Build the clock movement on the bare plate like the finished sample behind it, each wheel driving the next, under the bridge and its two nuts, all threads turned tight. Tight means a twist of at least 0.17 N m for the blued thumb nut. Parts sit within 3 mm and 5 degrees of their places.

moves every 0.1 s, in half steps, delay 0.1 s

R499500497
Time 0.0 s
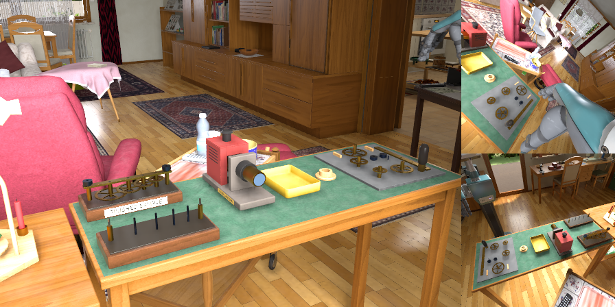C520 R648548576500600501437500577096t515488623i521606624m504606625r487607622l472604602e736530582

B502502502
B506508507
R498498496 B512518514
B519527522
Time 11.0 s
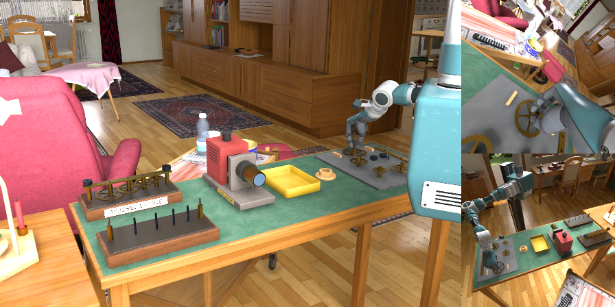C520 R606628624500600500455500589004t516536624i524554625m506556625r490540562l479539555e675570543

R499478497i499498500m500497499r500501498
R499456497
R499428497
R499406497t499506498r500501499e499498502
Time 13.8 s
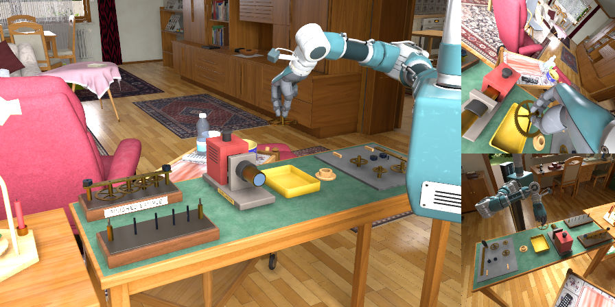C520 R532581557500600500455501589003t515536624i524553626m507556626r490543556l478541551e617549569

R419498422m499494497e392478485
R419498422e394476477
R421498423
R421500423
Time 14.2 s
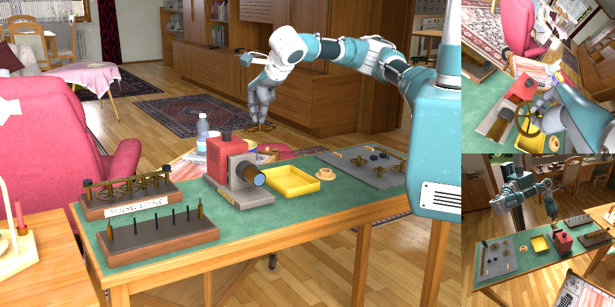C520 R515581541500600499455501589003t515536624i524553626m506555625r490543556l478541551e594544566

R419500422e404470454
R419498422e409462446
R419496422e410470440
R420498420
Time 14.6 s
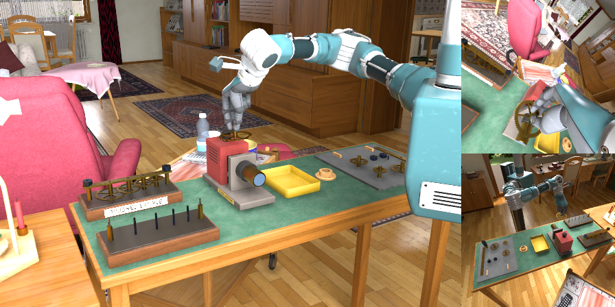C520 R497581524500600500455501589003t516536624i524553626m506555625r490543556l478541551e569537553

R419498422
R419498422
R419500422
R419500422e430498416
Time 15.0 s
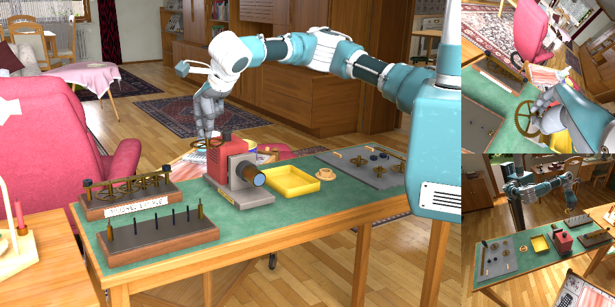C520 R482580511501600499455501589003t516536624i524553626m506555625r490543556l478541551e556537543

R419498422e434498410
R419500422e440502404
R419506422e442510396
R423522427e447532399
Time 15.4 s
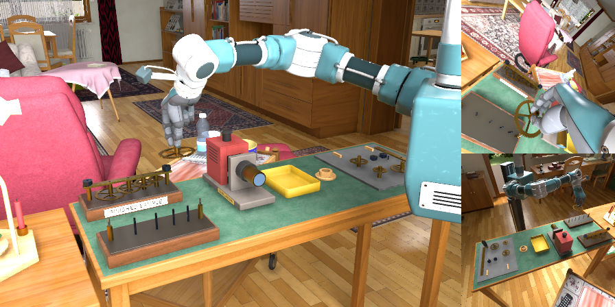C520 R463581493501600499455501589003t516536624i524553626m506555625r490543556l478541551e539537519

R431546433t498507498m500496498e455548406
R447572448e466554425
R468584468e477550450
R486576484e489544479
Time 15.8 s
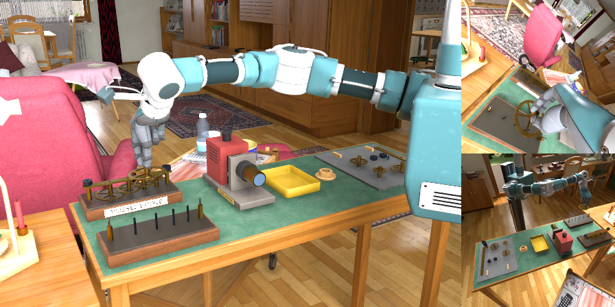C520 R450592481501600499455501589003t515536624i524553626m506555625r490543556l478541551e532546503

R496556495e496534495
R500530500e498516499
Re500508500
R503502499
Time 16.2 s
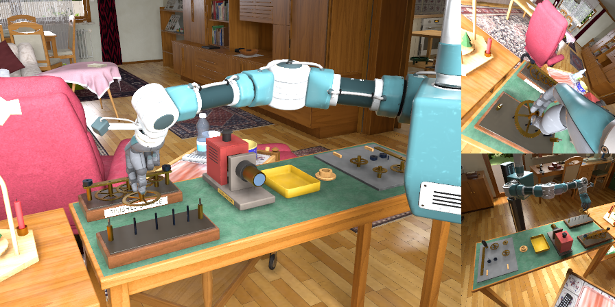C520 R448602480500600500455501589003t514536624i524553626m506555625r490543556l478541551e531551502

R503498499
hold
hold
hold
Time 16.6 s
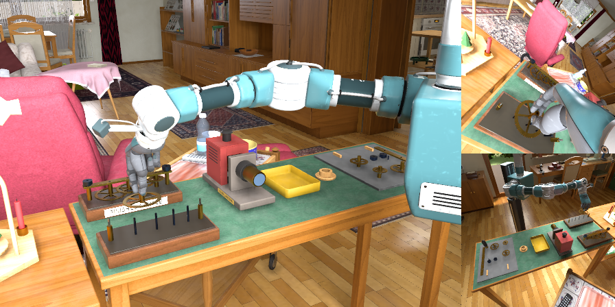C520 R448602480500600500455500589003t514536624i524553626m506555625r490543556l478541551e531551503

hold
R504500500t500507498
hold
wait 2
R499504497
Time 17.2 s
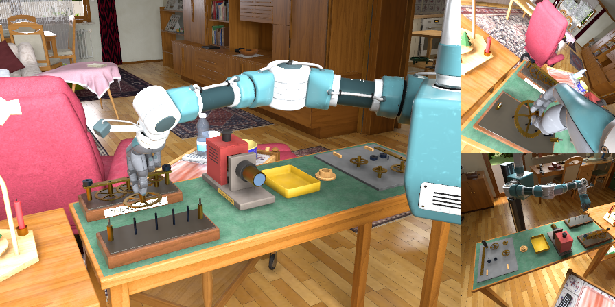C520 R449602480500600500455500589003t515536624i524553626m506555625r490543556l478541551e531551503

R494510494
R485520491
R480526490502498501500e491534469
R483526489
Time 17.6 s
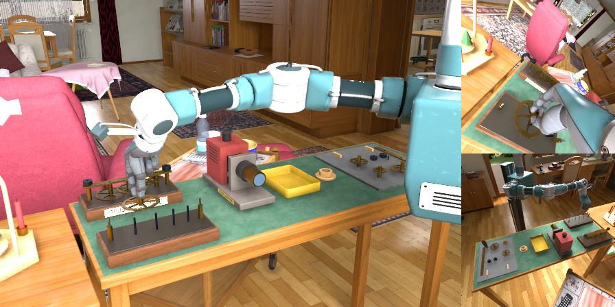C520 R446605479500600499455501589003t515536624i524553626m506555625r490543556l478541551e530554499

R490518494
R495508497
hold
hold
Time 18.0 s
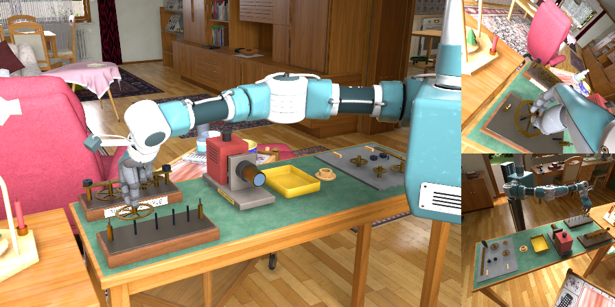C520 R444608478500600500454500589003t515536624i524553626m506555625r490543556l478541551e529557497

hold
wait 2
R500500500t501507498
R500502500
R501504498
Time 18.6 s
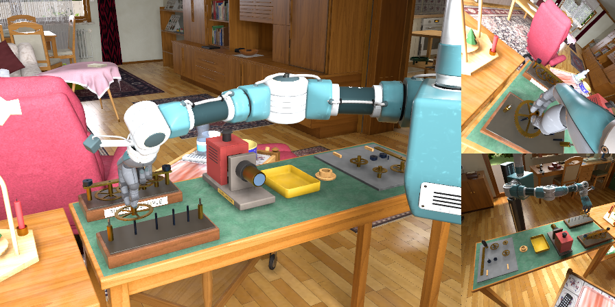C520 R444609479500600500454500589003t515536624i524553626m506555625r490543556l478541551e529557496

R503506499
R503508499
R503510499
R503510499
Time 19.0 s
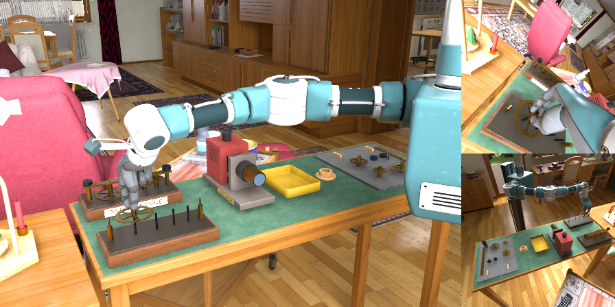C520 R444611479500600500454500589003t515536624i524553626m506555625r490543556l478541551e529558496

R503510499
R503498499
hold
hold
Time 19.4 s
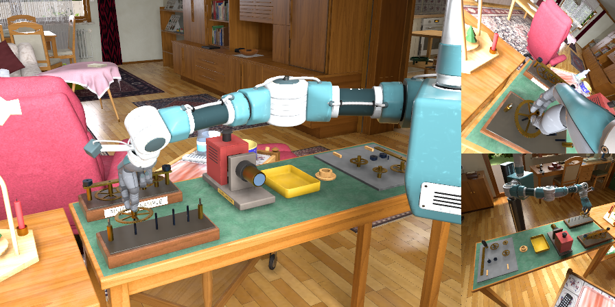C520 R444611479500600500454500589003t515536624i524554626m506555625r490543556l478541551e529558496

hold
hold
hold
hold
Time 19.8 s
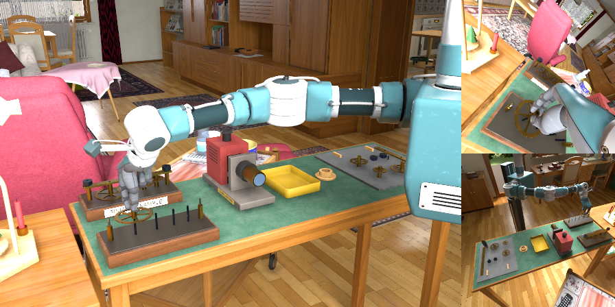C520 R444611479500600500454500589003t515536624i524554626m506555625r490543556l478541551e529558496

R502500501
R501500503
R499500502
R499500497
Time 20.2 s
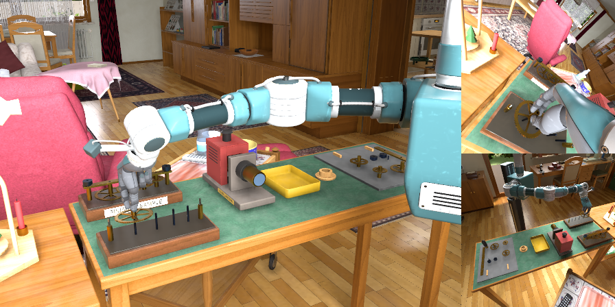C520 R443611479500600500454500589003t515536624i524554626m506555625r490543556l478541551e529559496

R501502494
R504502493
R505502496
R507500497
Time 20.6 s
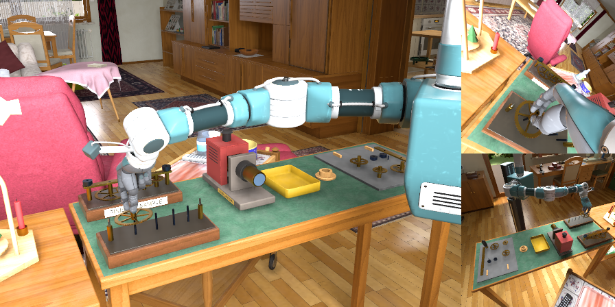C520 R443612478500600500454500589003t515536624i524554626m506555625r490543556l478541551e529559495

R508500503
R508500503
R504502505
R501502506
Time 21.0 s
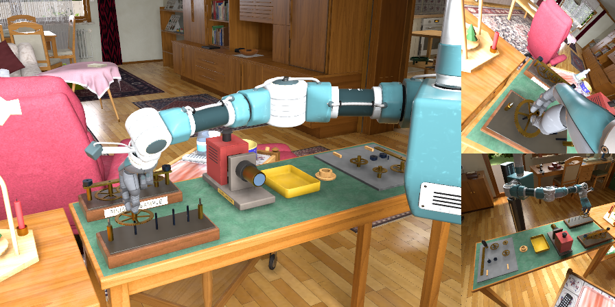C520 R444612478500600500454500589003t515536624i524554626m506555625r490543556l478541551e529559497

R500500504
R497500501
hold
R502502497
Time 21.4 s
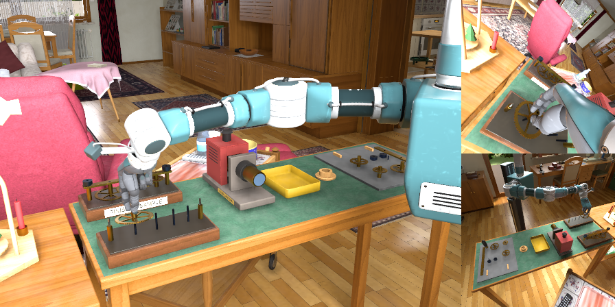C520 R443613479500600500454500589003t515536624i524554626m506555625r490543556l478541551e529559496

R505500496
R504500498
hold
hold
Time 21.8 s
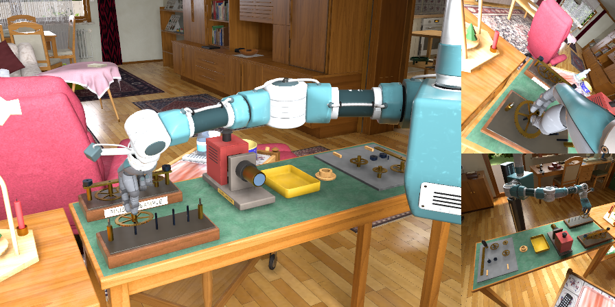C520 R444613479500600500454500589003t515536624i524554626m506555625r490543556l478541551e529560496

hold
R503502499
R504506498
R504510498
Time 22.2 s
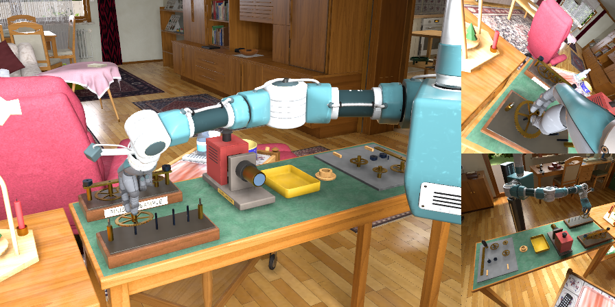C520 R444613479500600500454500589003t515536624i524554626m506555625r490543556l478541551e529560496

R503512499
R503512499
R503512499t499507497m500498499
R503512499
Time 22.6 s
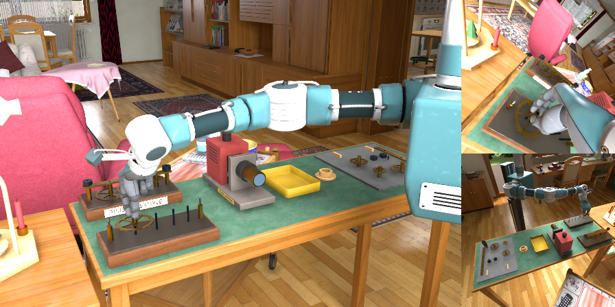C520 R444616478500600500454500589003t515536624i524554626m506555625r490543556l478541551e529561496

R502512501
R502512501
R502510501
R502510501
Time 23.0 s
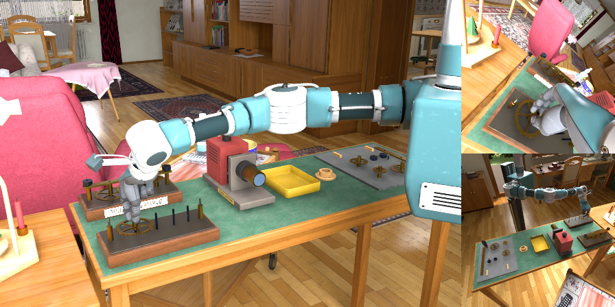C520 R444618478500600500454500589003t514536624i524553625m506555625r490543556l478541551e529563496

R502510501
R502512501
R502512501
R503512499
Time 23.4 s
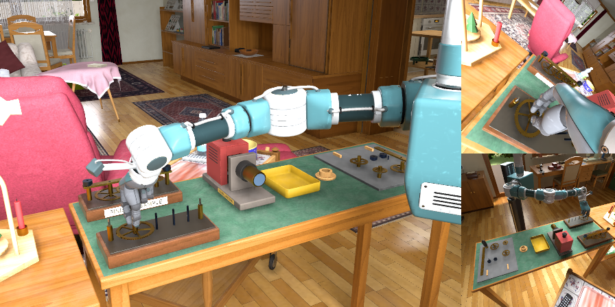C520 R444621478500600500454500589003t514536624i524553625m506555625r490543556l478541551e529564495

R503510499e500518496
R502508501e500520496
R502506501e503510499
R503498499
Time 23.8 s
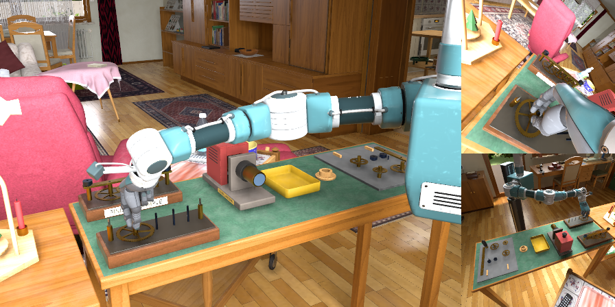C520 R444622478500600500454500589003t514536624i524553625m506555624r490543556l478541551e530567495

Rt501508499i499498499
hold
hold
R502500501
R502500501
